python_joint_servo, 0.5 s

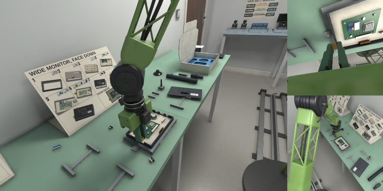R joints -4 45 108 5 31 -147, 814 68 845, -6 4 -100, -56 -83 0, 15. Torso joints 637. Base. Camera 762 425 1246, 7 -85 -52, -100 -4 -8
arm.servo_j([-0.074, 0.782, 1.885, 0.095, 0.535, -2.561])
arm.gripper.move(0.015)
torso.move(0.637)
base.move(0.000, 0.000, 0.000)

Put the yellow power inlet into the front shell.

arm.servo_j([-0.076, 0.793, 1.886, 0.096, 0.523, -2.570])
arm.gripper.move(0.009)
